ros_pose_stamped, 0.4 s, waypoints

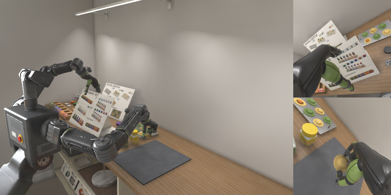R 448 -481 115, 0 0 -100, 100 6 0, 30, tips 16 16 108, 16 78 108, 6 45 65, -10 42 58, -22 42 52. L 426 -12 317, 0 0 -100, -100 0 0, 96, tips 15 12 123, 21 -106 124, 4 -106 125, -13 -107 122, -28 -104 102. Base. Camera -457 -1135 645, 78 58 -25, 60 -80 3
right_pose: {position: {x: 0.4478, y: -0.4812, z: 0.1147}, orientation: {x: 0.685, y: 0.729, z: 0.001, w: 0.002}}
right_gripper: {position: 0.0303}
right_thumb: {thumb_x: 0.0157, thumb_y: 0.0161, thumb_z: 0.1080}
right_index: {index_x: 0.0157, index_y: 0.0782, index_z: 0.1084}
right_middle: {middle_x: 0.0061, middle_y: 0.0446, middle_z: 0.0647}
right_ring: {ring_x: -0.0099, ring_y: 0.0421, ring_z: 0.0576}
right_little: {little_x: -0.0218, little_y: 0.0416, little_z: 0.0523}
left_pose: {position: {x: 0.4264, y: -0.0122, z: 0.3174}, orientation: {x: 0.708, y: -0.707, z: -0.001, w: 0.000}}
left_gripper: {position: 0.0960}
left_thumb: {thumb_x: 0.0150, thumb_y: 0.0120, thumb_z: 0.1231}
left_index: {index_x: 0.0211, index_y: -0.1056, index_z: 0.1242}
left_middle: {middle_x: 0.0040, middle_y: -0.1062, middle_z: 0.1253}
left_ring: {ring_x: -0.0125, ring_y: -0.1069, ring_z: 0.1215}
left_little: {little_x: -0.0281, little_y: -0.1044, little_z: 0.1022}
base: {forward: 0.0000, left: 0.0000, turn_left: 0.000}

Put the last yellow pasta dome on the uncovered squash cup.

right_pose: {position: {x: 0.5271, y: -0.3596, z: 0.1150}, orientation: {x: 0.569, y: 0.822, z: 0.003, w: 0.003}}
right_gripper: {position: 0.0152}
right_thumb: {thumb_x: 0.0158, thumb_y: 0.0193, thumb_z: 0.1072}
right_index: {index_x: 0.0160, index_y: 0.0751, index_z: 0.1077}
right_middle: {middle_x: 0.0061, middle_y: 0.0442, middle_z: 0.0650}
right_ring: {ring_x: -0.0099, ring_y: 0.0422, ring_z: 0.0574}
right_little: {little_x: -0.0215, little_y: 0.0417, little_z: 0.0522}
left_pose: {position: {x: 0.4266, y: -0.0122, z: 0.3173}, orientation: {x: 0.708, y: -0.707, z: 0.000, w: 0.001}}
base: {forward: -0.0001, left: 0.0003, turn_left: 0.000}
